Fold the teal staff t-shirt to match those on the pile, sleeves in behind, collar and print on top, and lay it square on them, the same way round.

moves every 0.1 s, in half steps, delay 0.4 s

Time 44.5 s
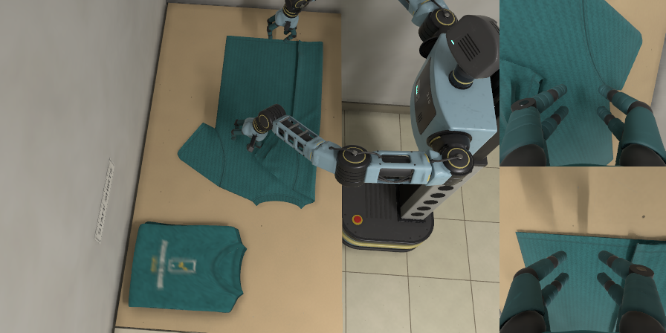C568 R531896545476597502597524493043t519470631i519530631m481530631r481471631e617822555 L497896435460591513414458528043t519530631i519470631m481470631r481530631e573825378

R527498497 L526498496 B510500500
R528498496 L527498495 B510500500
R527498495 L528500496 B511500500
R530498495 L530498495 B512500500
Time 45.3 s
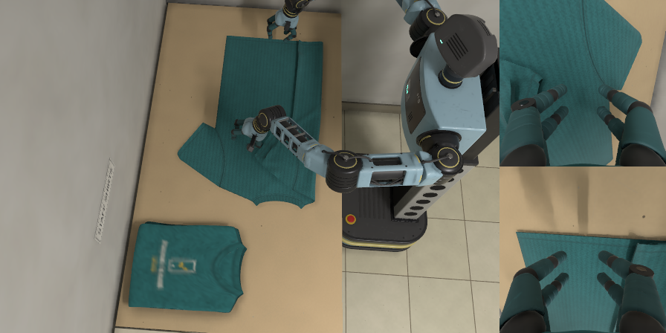C568 R530896545476597502597524493043t519470631i519530631m481530631r481471631e616822559 L497896435460590513414457528043t519530631i519470631m481470631r481530631e566822372

R537498496 L537498496 B515500500
R537498496 L539500495 B515500500
R537498496 L539500495 B516500500
R540498496 L539500495 B516500500
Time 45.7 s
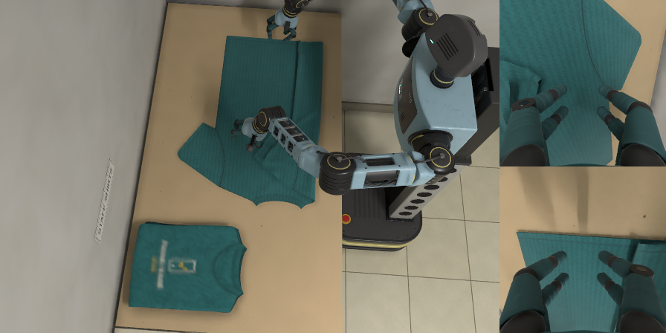C568 R530896545476597502597524493043t519470631i519530631m481530631r481471631e616822561 L496896435459590513414457528043t519530631i519470631m481470631r481530631e561819370

R542498495 L540498496 B516500500
R542498495 L543498497 B517500500
R542498495 L545498496 B517500500
R542500495 L542500495 B517500499
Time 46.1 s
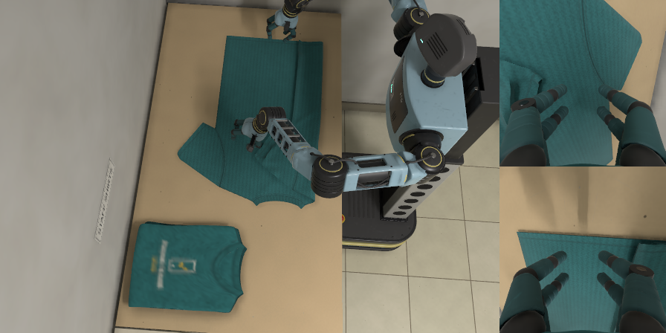C568 R530896545475597502597525493043t519470631i519530631m481530631r481471631e615823563 L496896435460590513414457528043t519530631i519470631m481470631r481530631e555817367

R543500497 L542500495 B517500499
R545500496 L543500494 B518500500
R542498495 L543500494e504490491 B518500501
R542498495 L542500495e503490493 B517500500
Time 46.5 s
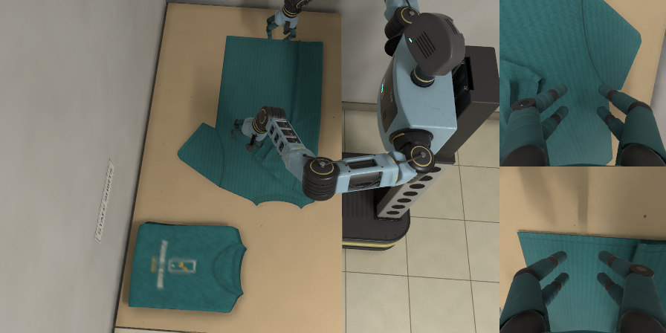C568 R530896545475597502597525493043t519470631i519530631m481530631r481471631e615824565 L496896435460590513414457528043t519530631i519470631m481470631r481530631e548815364

R542498495 L542500495e503490493 B517500500
R545498496 L545498496 B517500500
R542500495e542512495 L542498495 B517500500
R542500495 L542500495 B517500500
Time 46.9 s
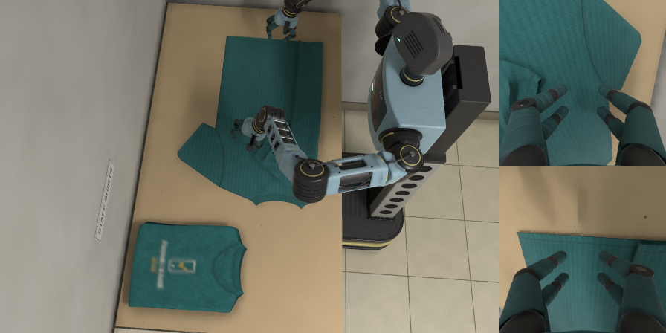C568 R530896545475597502597525493043t519470631i519530631m481530631r481471631e615825566 L496896435460590513414457528043t519530631i519470631m481470631r481530631e541814362

R541498493 L540500496 B517500500
R540498496 L539500495 B516500500
R539498495 L539500495 B515500500
R539498495 L539498495 B515500500
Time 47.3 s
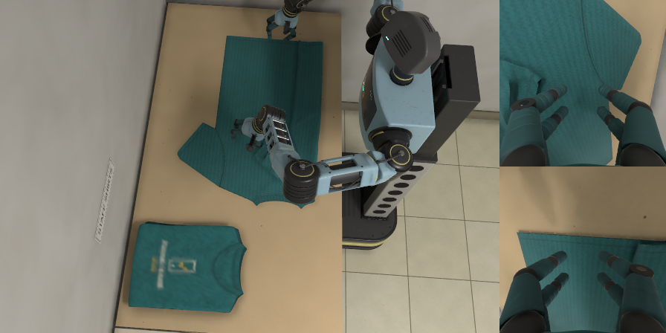C568 R530896545475597502597525493043t519470631i519530631m481530631r481471631e615826566 L496896435460590513414457528043t519530631i519470631m481470631r481530631e535812361

R537500496 L537498496 B515500499
R536500497 L536500497e501492502 B515500499
R534500498 L534500498 B514500500
R533498496 L533500496 B513500500
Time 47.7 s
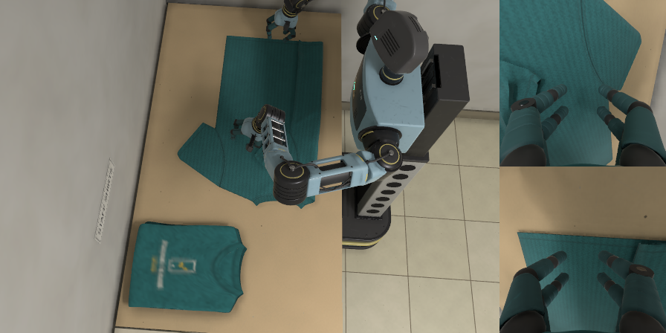C568 R530896545475597502597525493043t519470631i519530631m481530631r481471631e616828566 L496896435460591513414457528043t519530631i519470631m481470631r481530631e528812360

R533498496 L533498496 B512500500
R530498495 L530498495 B512500500
R528498496 L528500496 B511500500
R526498496 L527500497 B511500500
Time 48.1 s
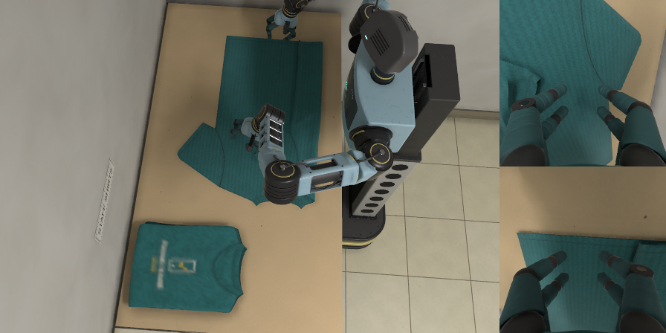C568 R530896545476597502597524493043t519470631i519530631m481530631r481471631e616829564 L496896436460591513414458528043t519530631i519470631m481470631r481530631e522811360

R526498496 L526500496 B510500500
R524498497e526506489 L524498497 B509500500
R522500498 L521500496 B508500500
R520498497 L520500497 B507500500
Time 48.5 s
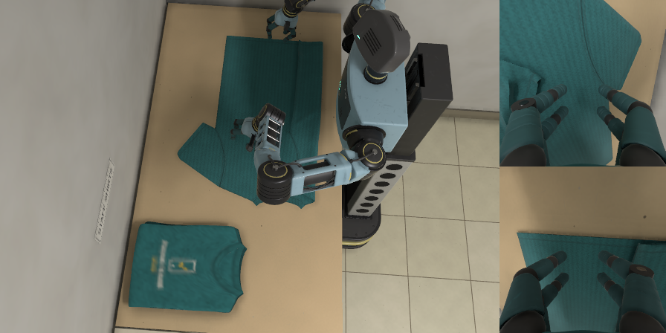C568 R530896545476597502597524493043t519470631i519530631m481530631r481471631e617829563 L496896436460591513414458528043t519530631i519470631m481470631r481530631e517811360

R517500497 L517500497 B506500500
R514498496 L515498498 B505500500
R512498497 L512498497 B504500500
R511498498 L511500498 B504500500
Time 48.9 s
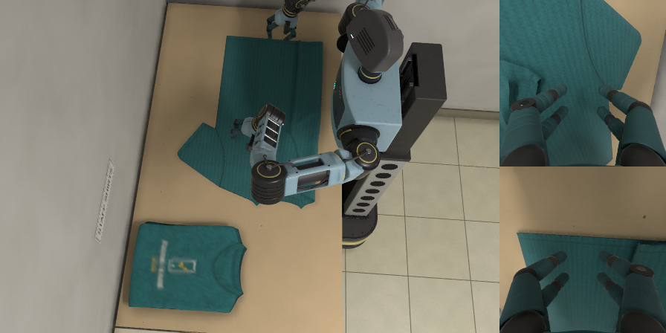C568 R530896545476597502597524493043t519470631i519530631m481530631r481471631e617830561 L496896436460591513414458528043t519530631i519470631m481470631r481530631e513811360

L508500497
R506500499 L506500499 B502500500
R505498497
hold
